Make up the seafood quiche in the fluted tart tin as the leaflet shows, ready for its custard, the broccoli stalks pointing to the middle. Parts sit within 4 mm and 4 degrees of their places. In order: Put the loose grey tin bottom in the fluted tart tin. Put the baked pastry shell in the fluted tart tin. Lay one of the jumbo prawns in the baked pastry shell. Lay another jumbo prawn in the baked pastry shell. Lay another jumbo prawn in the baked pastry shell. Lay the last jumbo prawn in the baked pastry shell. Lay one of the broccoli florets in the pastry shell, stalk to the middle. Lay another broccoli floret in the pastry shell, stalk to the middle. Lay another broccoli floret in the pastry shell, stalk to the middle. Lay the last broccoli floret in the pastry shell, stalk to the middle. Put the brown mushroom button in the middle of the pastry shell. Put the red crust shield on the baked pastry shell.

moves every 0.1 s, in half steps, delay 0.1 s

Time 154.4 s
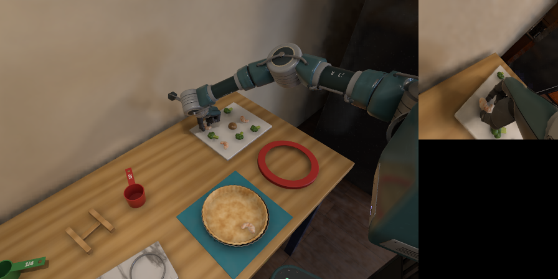C545 R500687454500600500554500584012t515527624i515564625m507543571r490540562l479539557e559600421

R501480498m500500497r500500497l500500498
R504462484
R507444462500498500500m500500497r500501497l500501498
R511446432
R515464404500496500500m500500497l500501498
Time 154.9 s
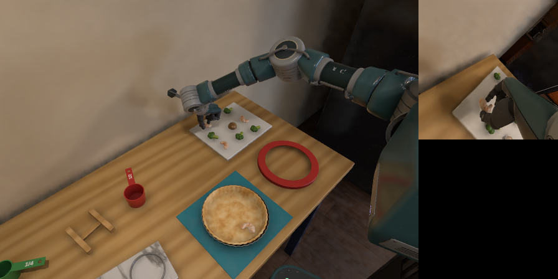C545 R500681451500600500553500585012t515527624i515564625m507544566r490540558l479540553e561595423

R519484385500496500500
R520494379500496500500m500501498r499501499l500501499
R520498379499496498500e481490485
R520500379499496498500e475494478
R520500379499496498500r500502499e474498477
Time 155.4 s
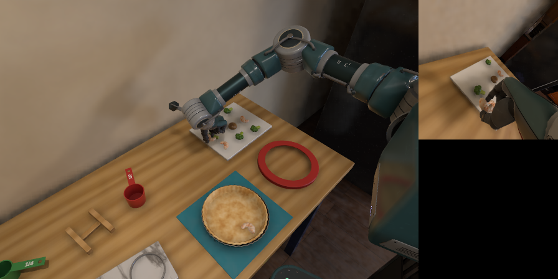C545 R505676424500600501550500586012t515527624i515564625m507544563r490541556l478541551e561589424

R519500377498496499500
R520502379499496498500
R518500382500496500500
R518500380500496500500
R518500380500496500500
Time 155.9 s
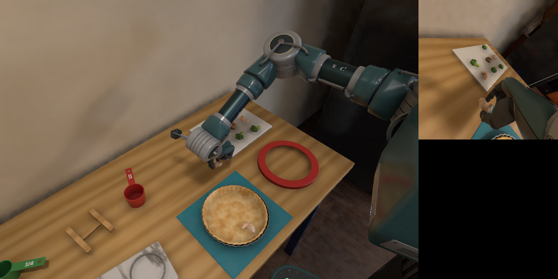C545 R509677394500600501547499588012t515527624i515564625m507545563r490543556l478541551e553590416

R518502388499496498500
R516504401
R513508425500498500500
R509512447498498501500
R505512469
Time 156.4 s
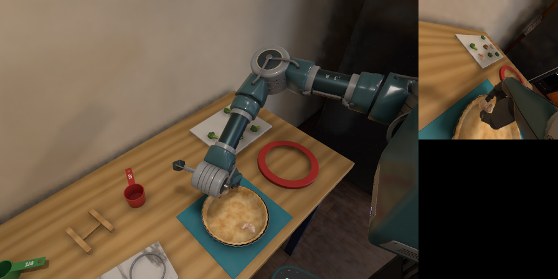C545 R513677368500600501545499590012t515527624i515564625m507545563r490543556l478541551e544594404

R502510487
hold
R502502499
hold
hold
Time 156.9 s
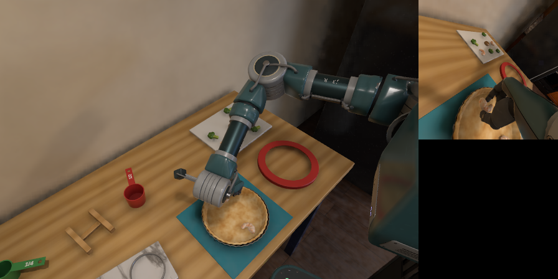C545 R514680365500600500544500590012t515527624i515564625m507545563r490543556l478541551e543596402

hold
R499510498500496500500
R500522500
R500530500502496499500
R502530499
R501522498
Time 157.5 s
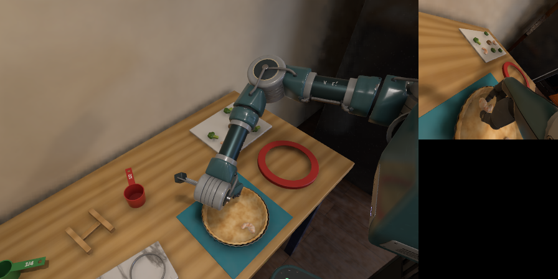C545 R514684365500600500542500591012t515527624i515564625m507545563r490543556l478541551e543598401

R501512498t501509498i501491498
Rt500503499i500497499
Rt500499500i500501500
Rt500499500i500501500
Rt500498500i500502500
Rt500498500i500502500
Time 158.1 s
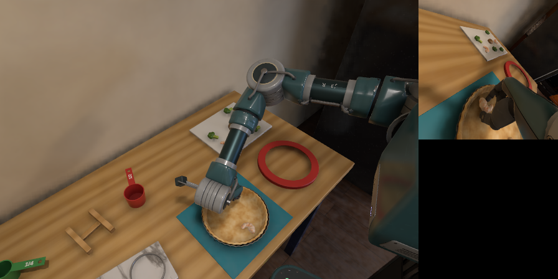C545 R514687365500600501542499591015t515526624i515566626m507545563r490543556l478541551e543600400

Rt500494500i500506500m500500502r500499501l500499501
Rt500496500m500499506r500499502l500499504
Rr500498506l500499503
Rm499500506r500499504l501499506
Rm499500506r500499506
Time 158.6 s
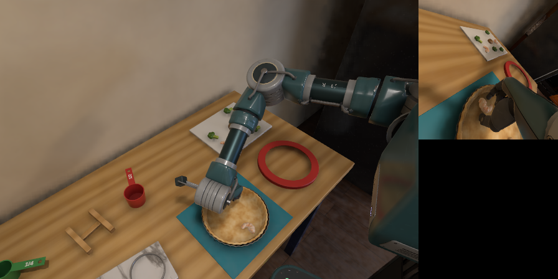C545 R514687365500600501542499591022t515521624i515572626m507544568r490542558l478540554e543600400

Rr500499505l501499504
Rm500500502r500499503
Rm500500501r500500502
Rm500500501
hold
R501488498
R501470498
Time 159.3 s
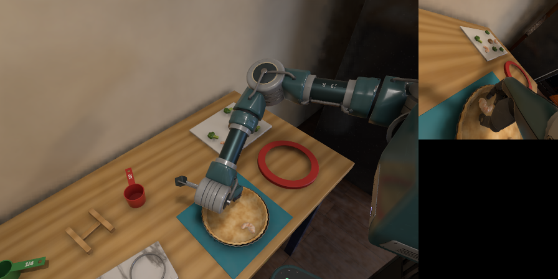C545 R514687365500600501542499591023t515520624i515573626m506543574r490540566l479539559e543600400

R502456512500504500500i500501500
R503456537500510500500
R504466568500520500500
R508480594500528500500
R509490610500532500500
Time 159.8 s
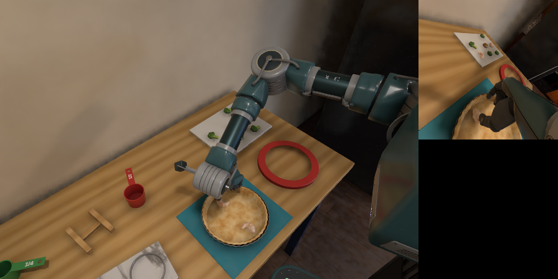C545 R514678372500600500548500588023t515520624i515574626m506543574r490540566l479539559e546594407

R508496615500534500500
R507496613500534500500
R507496613502534499500
R507496613502532499500
R507498613502532501500
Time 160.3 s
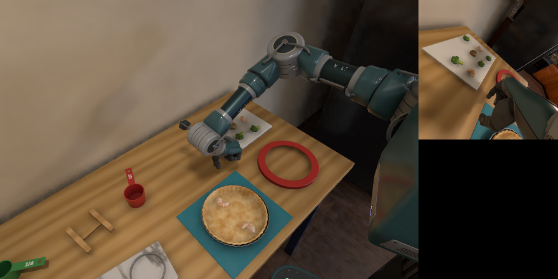C545 R516676401500600500571500570023t515520624i515574626m506543574r490540566l479539559e559592421

R509500604501530502500e531500526
R507502590500528500500e519500515
R504506568500520500500
R503510545502514501500
R503512524502508501500
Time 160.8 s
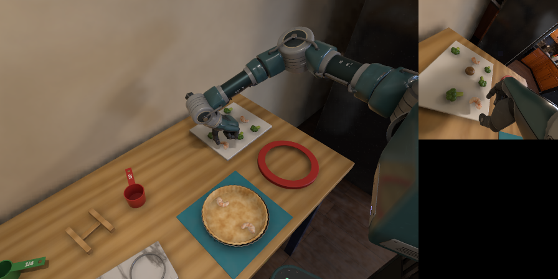C545 R517677426500600499586500551023t515520624i515574626m506543574r490540566l479539559e566591427

R502508508
R502504499
hold
hold
R501508498500498500500
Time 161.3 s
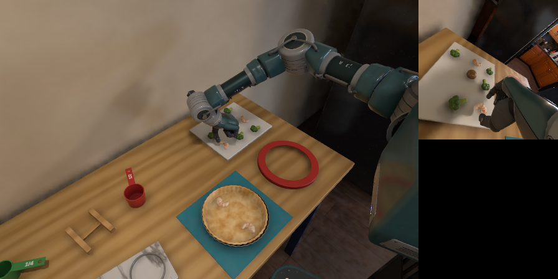C545 R517679430500600500588500548023t515520624i515574626m506543574r490540566l479539559e567593428

R502516499
R502528499500498500500
R502532499500498500500t500502500i500496499
R503532497t500505500i500494499
R503522497i500495500
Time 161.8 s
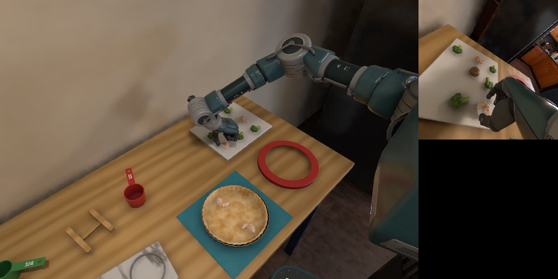C545 R518685430500600500587500549021t515521624i515572625m506543574r490540566l479539559e566596427

R501512498t500504500i500496500
R501506498t500503500i500496500
Rt500503500i500496500
Rt500504500i500496500
Rt500504500i500495500
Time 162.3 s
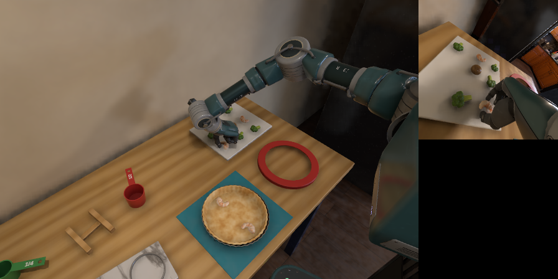C545 R518687430500600500587500549014t515527624i515567625m506543574r490540566l479539559e565598426

Rt500501499i500497499
Rt501506498i501493498m500500499r500500499l500500499
Rt501511497i502488496m500500497r500500497l501500497
Rt501512497i502488497
R501494498m500500497r500500497
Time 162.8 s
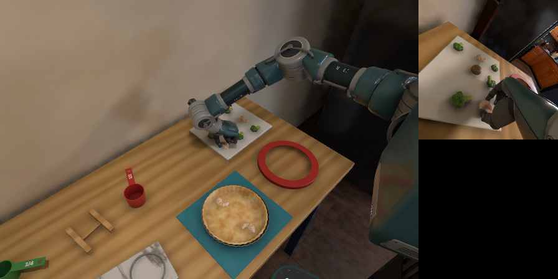C545 R518688430500600500587500549011t515528624i516565625m506543572r490540564l479539558e565598426

R501482498m500500497r500500497l501500497
R500464487500504500500m500500497
R498446467500510500500m500500497r500500497
R498446438500518500500m500500497r500500497l500500498
R495462409500528500500
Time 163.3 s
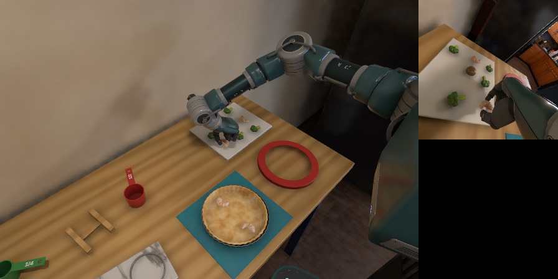C545 R517680426500600500589500545011t515528624i516565625m506544567r490540560l480539554e566594427

R496482390500534500500m500500497r500501498l500501498
R494494385502538499500
R496500384499538498500
R495500382499538498500m500501498r499501499l500501499
R496500384500538500500
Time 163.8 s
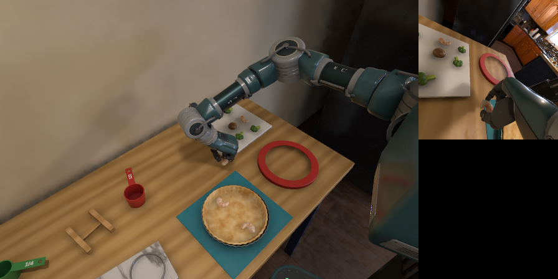C545 R516677399500600500599500517011t515528624i516565625m506544564r491541557l479540552e560596422

R495500382500538500500
R496500384498538501500m500501500r500501499l500501500e471516467
R496500384498538501500e471514465
R494500385500538500500
R494500385500538500500
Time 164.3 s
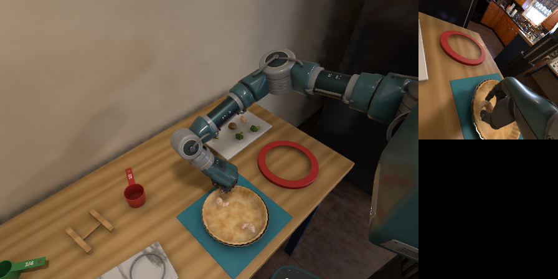C545 R515677370500600500599500483012t515528624i516565625m506545563r490542556l478542551e552600414

R495502393500534500500
R497506409498530501500
R498508432499522502500
R499512454499514502500
R500512473500508500500
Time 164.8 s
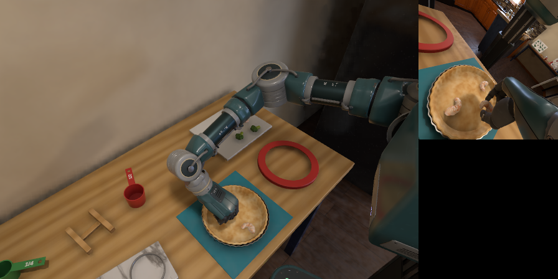C545 R514678348500600501591500459012t515528624i516565625m506545563r490542556l478542551e547604405

R500510487500504500500
hold
hold
R502500499
hold
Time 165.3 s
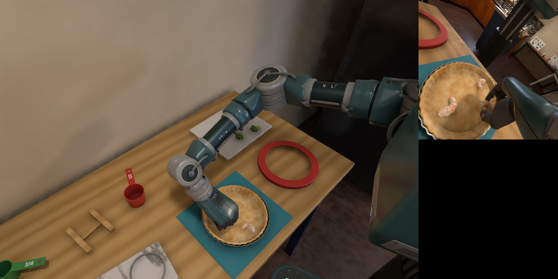C545 R514680345500600500590500457012t515528624i516565625m506545563r490542556l478542551e546606404

hold
R502512501
R503522503500498500500
R501530504
R501530502500498500500
R502524499
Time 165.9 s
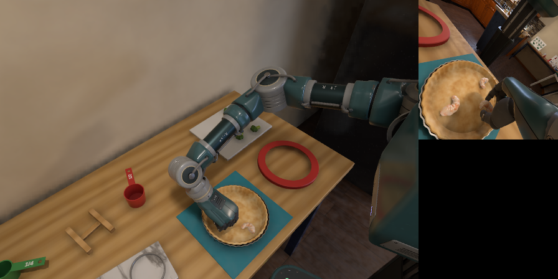C545 R514683346500600500590500457012t515528624i516565625m506545563r490542556l478542551e547608403

R501512498t502508498i501492498r500501500
Rt500503499i500497499r500501500
R501500498t500499500i500501500r500499500
Ri500501500r500499500
Rt500498500i500502500
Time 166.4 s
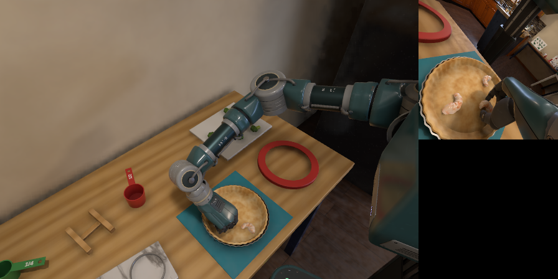C545 R514687347500600500591500458013t515527624i516566625m506545563r490543556l478542551e547610403

Rt500498500i500502500
Rt500495500i500504500m500499502r500500501l500499501
Ri500504500m500499505r500498503l500498504
Rm500500506r500499506l500499503
Ri499502500m500500506r500499504l501499505
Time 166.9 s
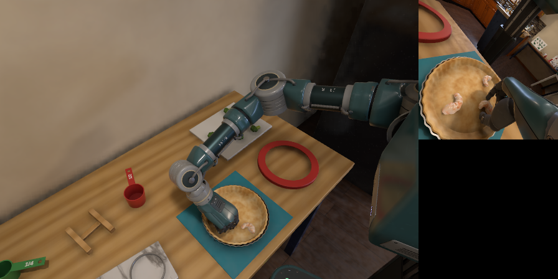C545 R514687347500600500591500458020t515523624i516571625m506544565r490541558l478540553e547610403

Rm500500506r500500503l501499504
Rt500499500m500499505r500500502l501499504
Rm500500502r500500502l500500502
Rm500500501r500500502
Rm500500501r500500502l500500501
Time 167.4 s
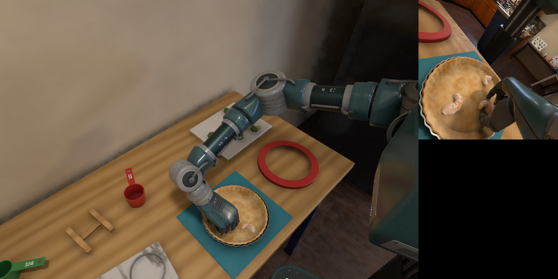C545 R514687347500600500591500458022t515521624i515573625m506544573r490540564l479539559e547610403

Rr500500502
R501488498
R501470498
R503456511500496500500
R508456533500490500500
R515468562500482500500
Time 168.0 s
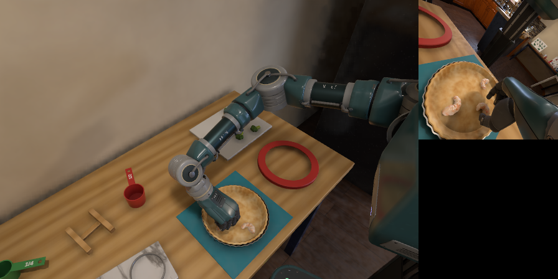C545 R514681348500600500591500460022t515521624i515573625m506544574r490540566l479539560e547607404

R521480590500474500500
R526490605502470499500
R527496611502468499500
R527498609500468500500
R525500609500468500500
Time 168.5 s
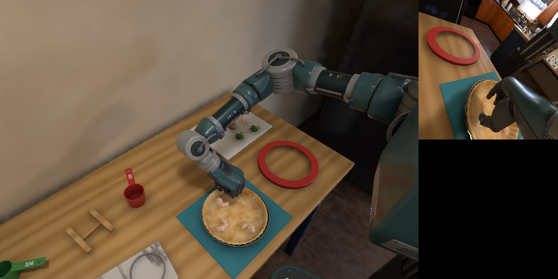C545 R520677373500600500598500482022t515521624i515573625m506544574r490540566l479539560e554601416

R525498609502468499500
R525498609502468499500
R524498608502468499500e540476534
R524498608500468500500e539476532
R525498609502468499500
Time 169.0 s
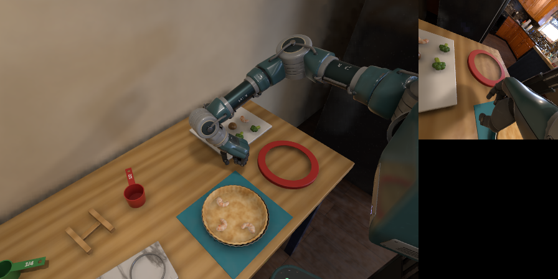C545 R526677401500600500599500510022t515521624i515573625m506544574r490540566l479539560e566596427

R527500609502468499500
R527498609502468499500
R527498609500468500500
R525496609500468500500
R524498608502468499500
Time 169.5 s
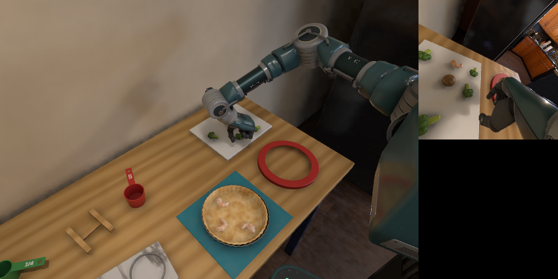C545 R532677430500600499593500537022t515521624i515573625m506544574r490540566l479539560e578592434

R524498608502468501500
R524498608502468501500
R523500602501470502500e536490514
R520504586500474500500
R514506565502480501500
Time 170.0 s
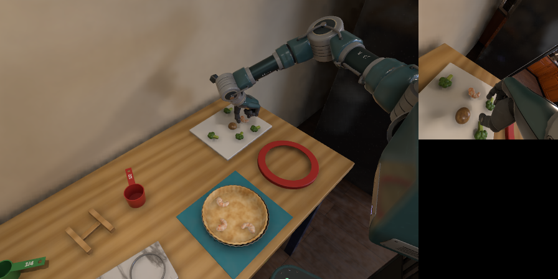C545 R538677457500600499579500561022t515521624i515573625m506544574r490540566l479539560e589589439

R510510541502488501500
R506510521502494499500
R504508507500498500500
R499504498
hold
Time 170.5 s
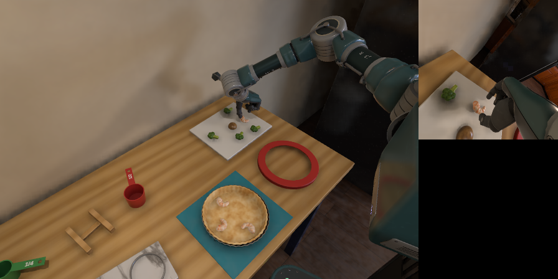C545 R540679465500600500574500567022t515521624i515573625m506544574r490540566l479539560e592589440

hold
R501498498
hold
R501500498
R499512498502498499500
R499524498502496499500t500501500i500498500
R499532498t500504500i500495500
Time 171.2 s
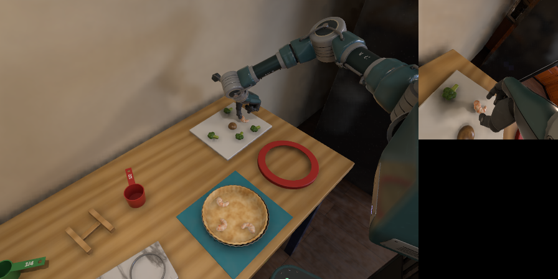C545 R539681465500600500574500568022t515521624i515573625m506544574r490540566l479539560e592590440

R501532498
R501524498i500495500
R501514498t500503501i500495500
Ri500495500
Rt500503500i500495500
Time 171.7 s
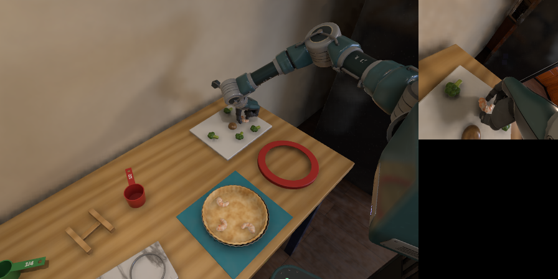C545 R539687465500600500573499568015t515525624i515566625m506544574r490540566l479539560e590593439

Ri500497499
Rt500507498i501492498m500500498r500500498l500500498
Rt501512497i502488496m500500497r500500497l501500497
Rt501513497m500500497
Rt501514497i502487497m500500497r500500497l501501497
R501492496i502488497m500500497r500500497
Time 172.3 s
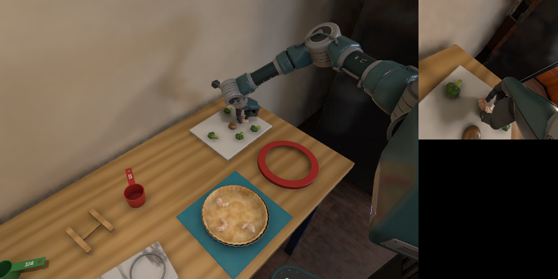C545 R539687465500600500573499568012t515527624i515564625m506544572r490540563l479539557e590593439

R501478498m500500497l500500498
R500460485500504500500i502487496m500500497r500500497l500500498
R499444463500512500500
R496448432500522500500m500500497r500501497l500501498
R494466404500532500500
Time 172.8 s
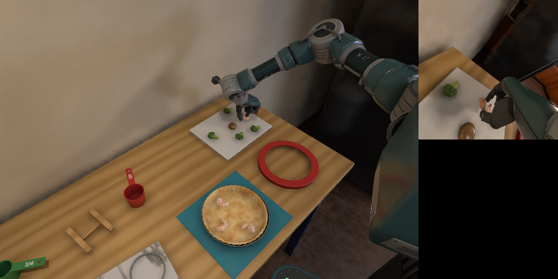C545 R539681463500600500575500566011t515527624i516564626m507544567r491540559l479540554e591590440

R492486385500538500500m500500497l500501498
R494496378499540498500r499501499
R494500378499542498500e457508484
R494500378500542500500m500501499r499501499l500501499
R494500376500542500500
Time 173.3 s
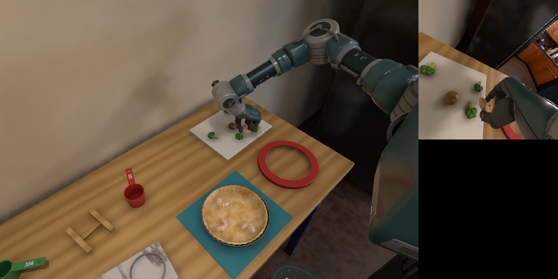C545 R538676436500600501592500539011t515527624i516564625m507544564r490541557l479541551e585590438

R494502378498542501500
R494502378498542499500
R494502378499542498500
R494502376500540500500
R492502377498542501500e464518478
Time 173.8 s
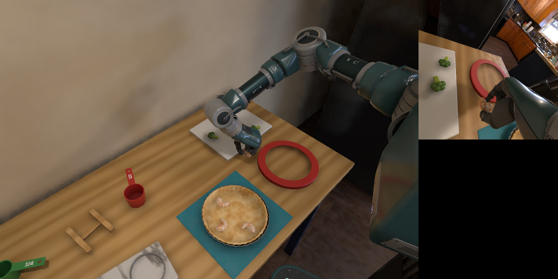C545 R536676406500600501600500505012t515527624i516564625m507545563r490542556l478542551e576594433

R494502376498542501500
R494502378500542500500
R494502385500538500500
R494506399498534501500
R497510421498528501500
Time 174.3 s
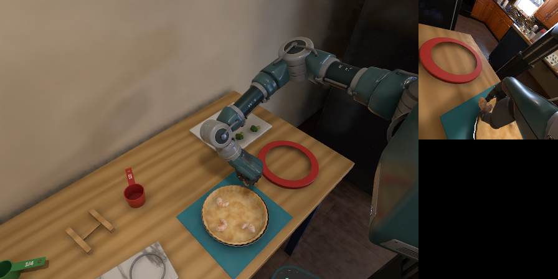C545 R534677377500600501596500470012t515527624i516564625m507545563r490542556l478542551e567599427

R498514446498520501500
R498514467
R500510485498504501500
R500504494
hold
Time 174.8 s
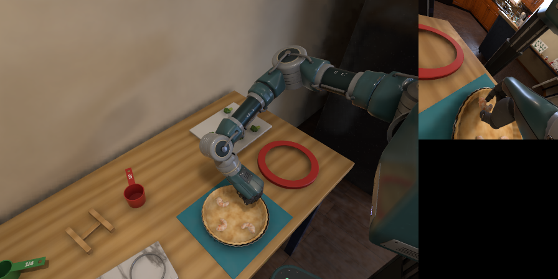C545 R533680365500600500590500457012t515527624i516564625m507545563r490542556l478542551e563603424

hold
R503512495500498500500
R502524493500494500500
R502532493
R501530496
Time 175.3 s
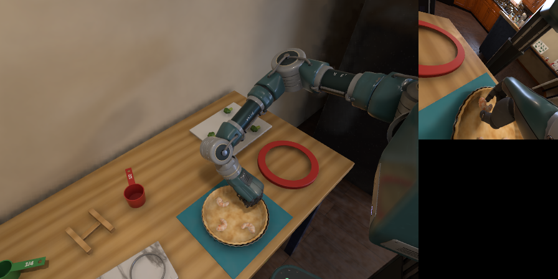C545 R534683364500600500591500459012t515527624i516564625m507545563r490542556l478542551e563604423

R501522498
R501514498t501510497i501491497r500501500
Rt500503499i500497499
Rt500499500i500501500r500499500
Rt500499500i500501500r500499500
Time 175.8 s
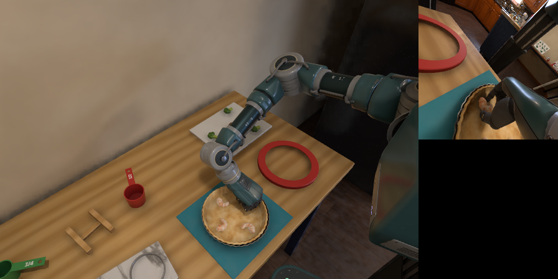C545 R534687364500600500591500459013t515527624i515565625m507545563r490542556l478542551e563607422

Rt500498500i500501500
Rt500497500i500502500
Rt500494500i500506500m500500502r500500501l500499501
Rt500493500i500508500m500499505r500499504
Rt500494500i500508500m500500506l501498505
Rt500496500i500503500m500500506r500499507l501499504
Ri500499500m500500506l501498504
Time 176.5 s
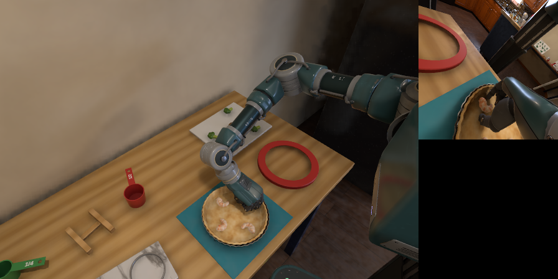C545 R534687364500600500591500459025t515519624i515574625m507544567r490541559l478540553e562607422

Rt500501500m500499505r500500505l500499505
Rt500505500i500496500
Rt501511499i501492499m500500498r500501499l500501500
Rt501515497i501488497m500500497r500500497l501501497
Rt501509498i501492498m500500497r500500497
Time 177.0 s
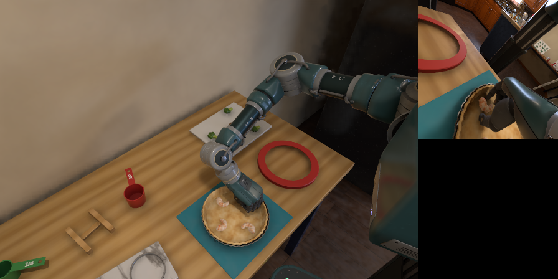C545 R533687364500600500591500459019t515523624i515570625m507544573r490540565l478539559e563607422

Rt499493501i499507501m499500502r500500502l500500502
R501500496502502499500t499491502i499508502r500500502l500499503
R501502496502504499500t500500501i500499500r500500502
R499502496t501509498i501490498m500500499r500500498l500500499
R499504498500502500500t501515497i501485497m500500497r500500497l501500497
